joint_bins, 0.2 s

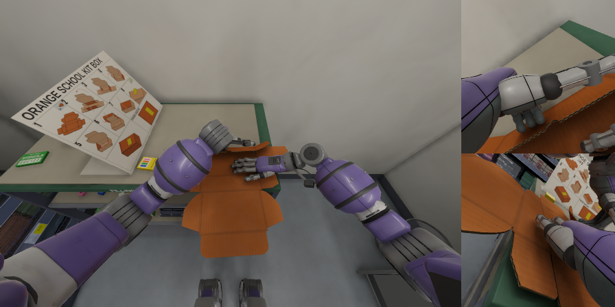R joints 34 36 -31 93 85 -63 -67, 418 -102 850, 6 25 -97, 14 96 26, 30, tips 55 104 74, 27 143 96, 4 154 101, -18 145 98. L joints 48 13 -46 100 1 -85 51, 520 27 914, 8 -1 -100, -99 -6 -8, 9, tips 120 -12 55, 20 -35 108, 5 -37 105, -10 -36 102. Torso joints 497. Base. Head 0 52. Camera 123 0 1384, 62 0 -79, 0 -100 0

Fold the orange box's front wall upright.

128 128 128 128 128 128 128 39 128 128 128 128 129 128 128 128 128 128 128 128 128 128 128 128 128 128 128 16 128 128 128 128 128 127 128 128 128 128 128 128 128 128 128 128 128 128
